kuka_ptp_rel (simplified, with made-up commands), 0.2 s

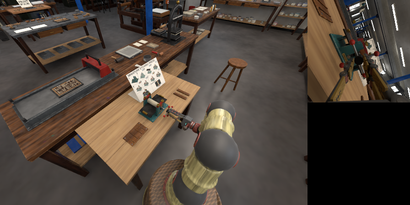R joints 60 20 77 69 96 89 -59, 501 -265 90, 91 41 1, 11 -28 95, 28. Torso joints 269. Base. Head -29 48. Camera 45 147 899, 58 -32 -75, -48 -88 0

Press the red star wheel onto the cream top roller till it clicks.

PTP_REL {A1 0.13, A2 1.06, A3 0.00, A4 -0.77, A5 -0.01, A6 0.16, A7 -0.29}
GRIP(0.3)
